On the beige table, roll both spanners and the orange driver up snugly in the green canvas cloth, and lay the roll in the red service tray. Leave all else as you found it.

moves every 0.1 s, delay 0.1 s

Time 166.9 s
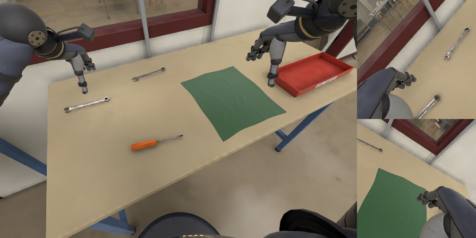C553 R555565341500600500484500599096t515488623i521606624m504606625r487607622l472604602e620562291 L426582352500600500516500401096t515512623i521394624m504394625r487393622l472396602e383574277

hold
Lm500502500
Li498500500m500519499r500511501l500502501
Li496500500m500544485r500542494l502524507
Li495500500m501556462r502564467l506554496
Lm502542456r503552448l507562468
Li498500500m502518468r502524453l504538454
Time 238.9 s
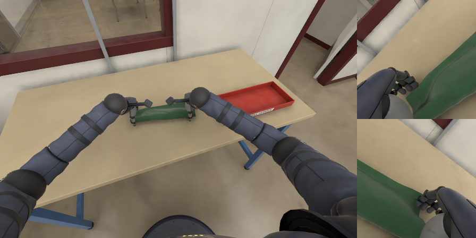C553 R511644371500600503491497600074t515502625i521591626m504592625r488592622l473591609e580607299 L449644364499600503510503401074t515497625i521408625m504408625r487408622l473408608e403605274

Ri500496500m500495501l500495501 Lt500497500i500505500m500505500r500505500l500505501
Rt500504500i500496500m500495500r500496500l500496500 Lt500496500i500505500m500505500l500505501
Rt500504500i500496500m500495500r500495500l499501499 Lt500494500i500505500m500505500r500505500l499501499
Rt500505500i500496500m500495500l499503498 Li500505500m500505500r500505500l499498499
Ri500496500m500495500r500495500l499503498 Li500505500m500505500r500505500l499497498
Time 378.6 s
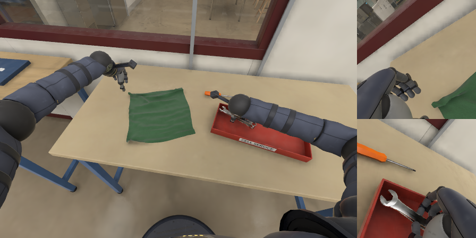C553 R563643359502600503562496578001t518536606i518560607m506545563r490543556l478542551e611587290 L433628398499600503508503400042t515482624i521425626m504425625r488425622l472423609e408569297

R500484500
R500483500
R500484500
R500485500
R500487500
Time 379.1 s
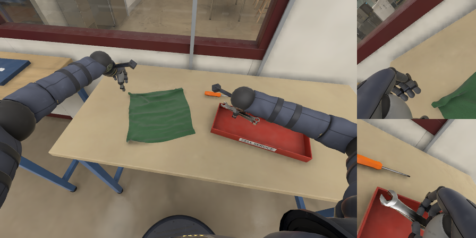C553 R563635359503600503562496578001t518536606i518560607m506545563r490543556l478542551e612585291 L433628398499600503508503400042t515482624i521425626m504425625r488425622l472423609e408569297

R500492500
hold
hold
R492500501500498500500
R484500504500496500500
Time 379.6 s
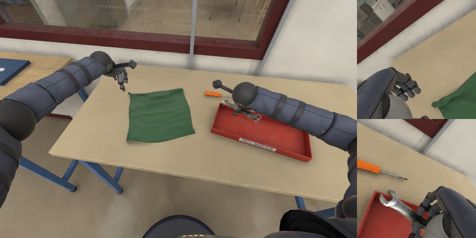C553 R563632359503600503562496578001t518536606i518560607m506545563r490543556l478542551e613584291 L433628398499600503508503400042t515482624i521425626m504425625r488425622l472423609e408569297

R475499507500494500500e486503513
R468499509500492500500e482504516
R461499510501490500500e478506518
R457501510500489500500
R457500512500489500500
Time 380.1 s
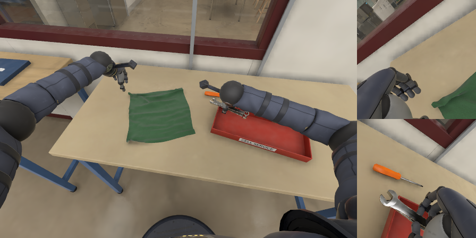C553 R549632363502600503552496585001t518536606i518560607m506545563r490543556l478542551e605587298 L433628398499600503508503400042t515482624i521425626m504425625r488425622l472423609e408569297

R456500512500489500500
R456499512501489500500
R456499511501489500500
R456499511500489500500e471499516
R456500511500488501500e471498515
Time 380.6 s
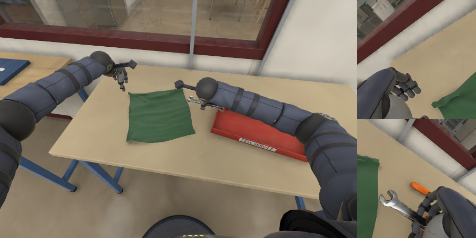C553 R526632370502600504534496594001t518536606i518560607m506545563r490543556l478542551e589590307 L433628398499600503508503400042t515482624i521425626m504425625r488425622l472423609e408569297

R456500512501488501500e470499513
R457500511501489500500e469499511
R457499511500489500500e467498511
R456500511500489500500e467497509
R456499512501489501500e466497508
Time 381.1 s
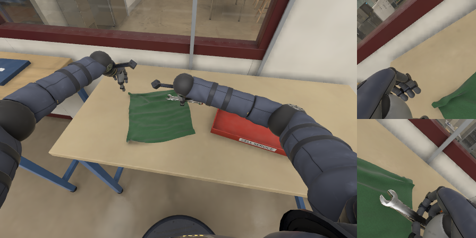C553 R502633376501600504513496599001t518536606i518560607m506545563r490543556l478542551e572589314 L433627398499600503508503400042t515482624i521425626m504425625r488425622l472423609e408569297

R456499512501489501500e466495507
R457500511500489500500
R459501511500489500500
R467507509501491501500
R477514506501493501500
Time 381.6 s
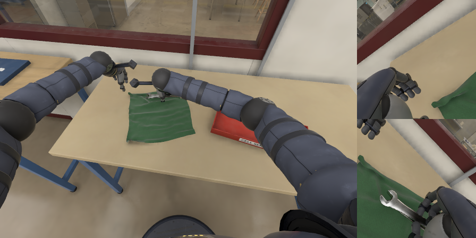C553 R479633382500600503493497600001t518536606i518560607m506545563r490543556l478542551e553586318 L433628398499600503508503400042t515482624i521425626m504425625r488425622l472423609e408569297

R489522503501495500500
R497525501500496500500
R501522500
R501517499500499501500
R500513499
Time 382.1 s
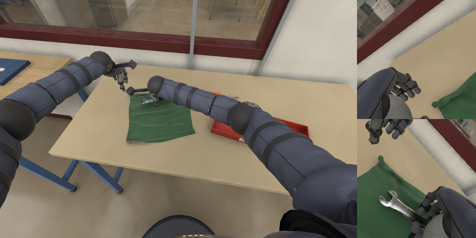C553 R473644384500600504484496599001t518536606i518560607m506545563r490543556l478542551e546590316 L433628398499600503508503400042t515482624i521425626m504425625r488425622l472423609e408569297

R501510500
R501506500
hold
hold
hold
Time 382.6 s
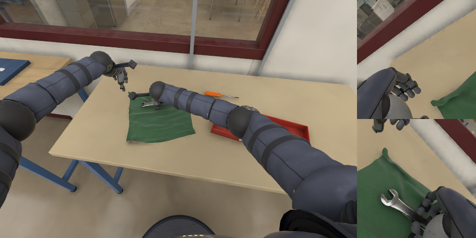C553 R473649384499600504483496598001t518536606i518560607m506545563r490543556l478542551e546592315 L433628398499600503508503400042t515482624i521425626m504425625r488425622l472423609e408569297

Rt500503498m500500501
Rt500498500i500500499m500499505r500500503l500500502
Rt499493500i499504500m500499509r500498507l501497505
Rt499492502i499506501m500501508r500498508l501497508
Ri499506501m500501504l501498506
Rt500497500i500503501m500500502r500499503
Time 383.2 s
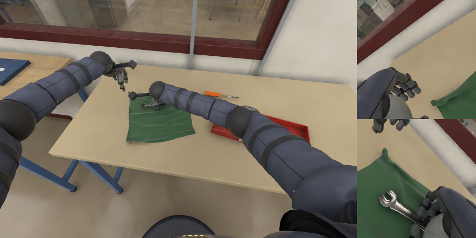C553 R473648384499600504483496598008t517531606i518564607m506544570r490541562l478539556e546592315 L433628398499600503508503400042t515482624i521425626m504425625r488425622l472423609e408569297

R500499500r500500502
Rm500499503r500500501l500500501
Ri500499500r500500501
R500499499
R500493499
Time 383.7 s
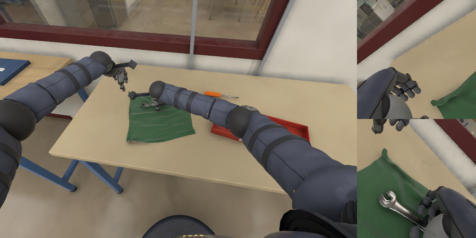C553 R473648384499600504483496598012t518528606i518566608m506544574r490540566l478539560e546592315 L433628398499600503508503400042t515482624i521425626m504425625r488425622l472423609e408569297

R500482500e505490505
R504469501t499497500i499503500
R511460502500502500500
R525465505500504500500t499492501i499508500
R542479509499506500500t499492501i499507500
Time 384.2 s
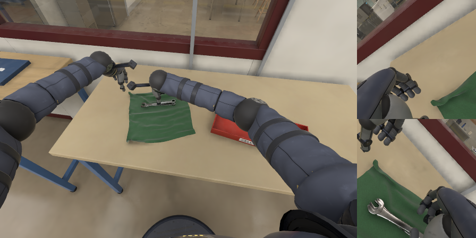C553 R476634385499600504485495599015t517525606i517569608m506544575r490540566l478539560e550587317 L433628398499600503508503400042t515482624i521425626m504425625r488425622l472423609e408569297

R553492511498508500500t499494500e538496500
R556497511499509500500e538497498
R556499511499509500500e536498496
R556500511499509500500e534498494
R556500511499509499500e532497493
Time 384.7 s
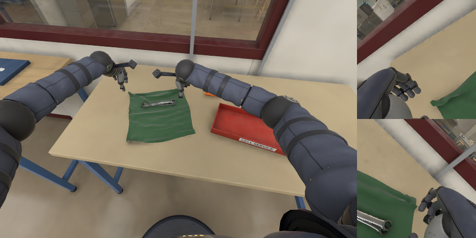C553 R504630390499600503500497600026t516518606i516575608m506544575r490540566l478539560e569585317 L433627398499600503508503400042t515482624i521425626m504425625r488425622l472423609e408569297

R556500511499509500500e530497492
R556500512499509500500e528496492
R555500512499508500500e526495492
R550500510499507500500
R542500508499507500500
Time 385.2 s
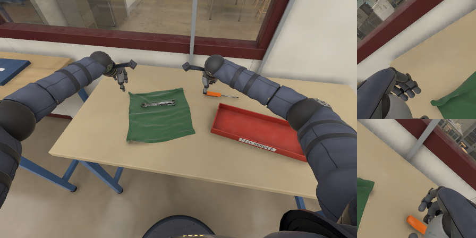C553 R533631396500600501516499599026t516518606i516575608m506544575r490540566l478539560e585583313 L433628398499600503508503400042t515482624i521425626m504425625r488425622l472423609e408569297

R528500505500505499500
R512500502
hold
R499500500500500500500
hold
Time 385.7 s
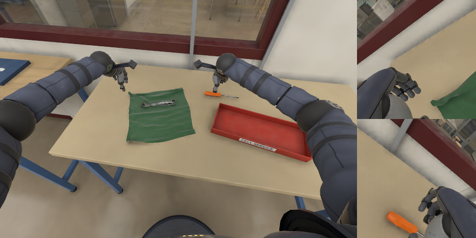C553 R543631398500600501521499598026t516518606i516575608m506544575r490540566l478539560e590582311 L433628398499600503508503400042t515482624i521425626m504425625r488425622l472423609e408569297

Rt501500501i500501501
Rt502496508i500507510m499501511r500499505l501500501
Rt502486515i501519516m498509531r499501525l502497513
R500499500t499476516i503524514m498537547r497527550l499509538
Rt498476509i504519506m498559538r497556549l493541547
Rt500484502i504508501m500553519r499557530l491565528
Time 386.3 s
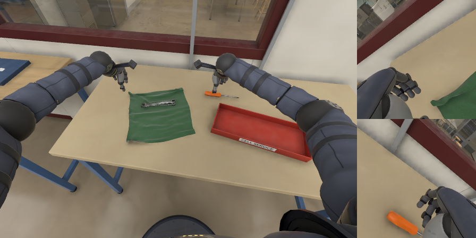C553 R543631398500600501521499598053t518505622i517594624m505553607r489542593l480536576e590582311 L433628398499600503508503400042t515482624i521425626m504425625r488425622l472423609e408569297

Rt499492498i503505499m500526502r500538507l494555505
Rm500510499r500519498l499526495
Rr500511498l501507497
Rt499499500i500501500l500504498
hold
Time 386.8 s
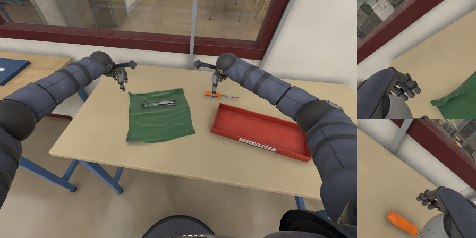C553 R543631398500600501521499598096t515488623i521605624m504605625r487604622l472601604e590582311 L433628398499600503508503400042t515482624i521425626m504425625r488425622l472423609e408569297

hold
hold
R500503501t500506501i500495501m500494500r500494500l501496502
R499505502t500512501i500488501m500488500r500488500l501491505
R499507502t500512501i500486501m500488500r500488500
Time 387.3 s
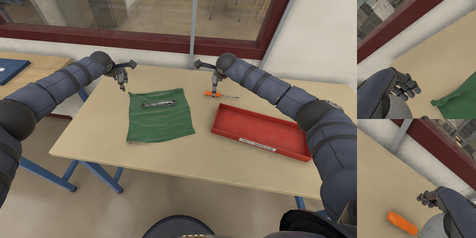C553 R543631398500600501522499598096t515489623i521604625m504605625r488606622l472604603e589582311 L433628398499600503508503400042t515482624i521425626m504425625r488425622l472423609e408569297

R499507502500499500500t500513500i500488500m500488500r500488500l500494503
R499509503t500512500i500489500m500488500r500488500l500492503
R499509503t500513500i500489500m500488500r500488500l500491502
R499510503t500513500i500488500m500488500r500488500l500490502
R499510503t500502500i500499500m501500500r500494500l500492500
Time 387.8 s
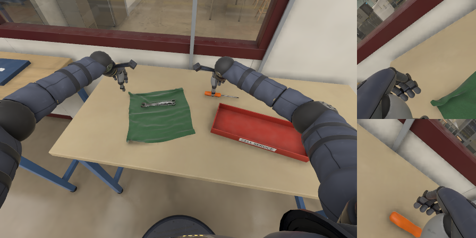C553 R543635400500600501521499598060t515509624i521584626m504585625r488585622l472589609e587584311 L433628398499600503508503400042t515482624i521425626m504425625r488425622l472423609e408569297

R499510502t501506500i500498500m500499500r500495500l500492500
R500509501t500502500i500497500m500495500r500496500l500495500
R500509500m500495500l500497500
R499508500t500502500i500496500m500495500
R500507500t500504500m500501500l500499500
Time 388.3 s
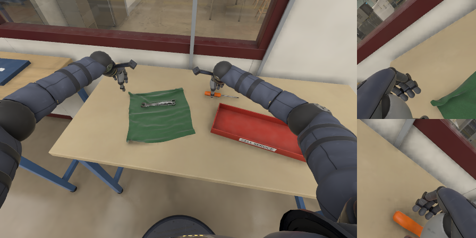C553 R543641401500600501521499598044t515517624i521577626m504577625r488576622l472579609e585586311 L433628398499600503508503400042t515482624i521425626m504425625r488425622l472423609e408569297

R500506500t500501500m500499500
R500505500m500499500
R500504500
R500504500
R500503500
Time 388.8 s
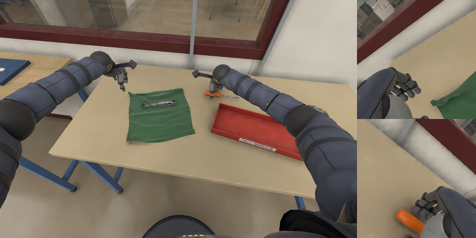C553 R542644401500600501521499598041t515519624i521575626m504575625r488576622l472578609e585587311 L433628398499600503508503400042t515482624i521425626m504425625r488425622l472423609e408569297

hold
hold
R500500499
R500501499
R500502500
R500503500
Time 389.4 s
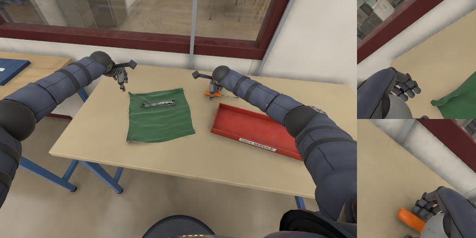C553 R542645401500600501521499598041t515518624i521575626m504575625r488576622l472578609e584588311 L433628398499600503508503400042t515482624i521425626m504425625r488425622l472423609e408569297

Rt500504500i500495500m500496500r500496500l500496500
Rt500505500i500494500m500495500r500495500l500495500
Ri500494500m500495500r500495500l500495500
Rt500505500i500494500m500495500r500495500l500495500
Rt500505500i500494500m500495500r500495500l500495500
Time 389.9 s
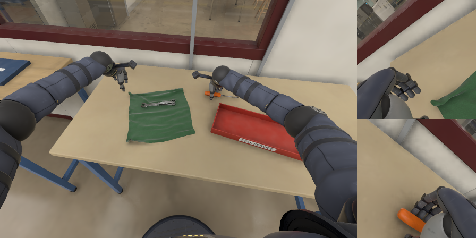C553 R542645401500600501521499598034t515520625i521569626m504570625r488570622l472573609e584588311 L433627398499600503508504400042t515482624i521425626m504425625r488425622l472423609e408569298

Rt500505500i500494500m500495500r500495500l500495500
Rt500506500i500494500m500495500r500495500l500495500
Rt500507500i500494500m500495500r500495500l501495500
Rt500507500i500493500m500495500r500495500l501495500
Rt501508499i500493499m500495500r500495500l500495500
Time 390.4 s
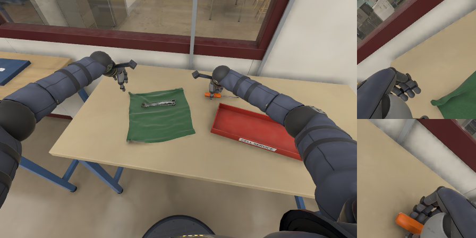C553 R542645401500600501521499598022t514524625i521560626m504562625r488563622l472565609e584588311 L433627399499600503508504400042t515482624i521425626m504425625r488425622l472423609e408569298

Rt501503499i500498499m500495500r500494500l500495500
Rt501508498i500496498m500499499r500499499l500492500
R501503500t501515497i499493498m500499499r500498499
Rt501522494i499490497m500498498r500498499
Rt501523494i499489497r500499500
